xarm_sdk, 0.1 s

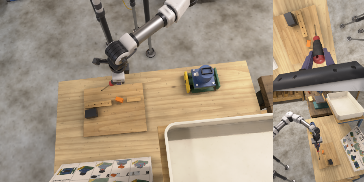R 679 -242 158, -6 -14 -99, -93 37 0, 33. Base. Camera 1072 -254 995, -34 6 -94, 43 90 -9
arm.set_servo_cartesian([679.1, -242.1, 157.8, 179.9, -8.6, -111.4])
arm.set_gripper_position(256)
base.move(0.0, 0.0, 0.0)

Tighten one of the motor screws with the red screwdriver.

arm.set_servo_cartesian([677.7, -246.1, 174.0, 180.3, 0.9, -111.5])
arm.set_gripper_position(234)
